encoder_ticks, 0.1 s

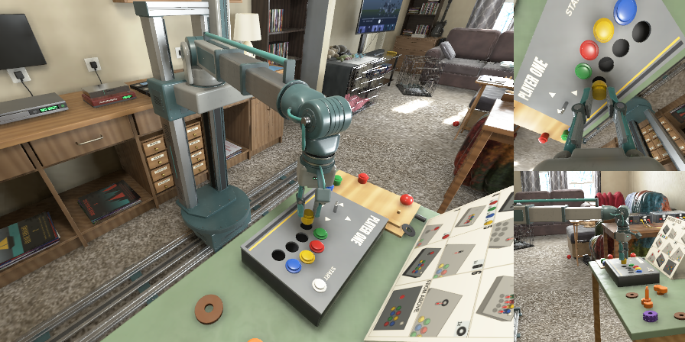R joints 21 90 170 170 0 -90 27, 799 -280 112, 0 0 -100, -74 -67 0, 24. Torso joints 648. Base. Camera 1004 -672 513, -57 60 -57, 72 69 1
2282,3073,170,170,2050,1021,2358,24,648,0,0,2048

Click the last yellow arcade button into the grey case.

2282,3062,170,170,2050,1032,2358,12,648,0,0,2048
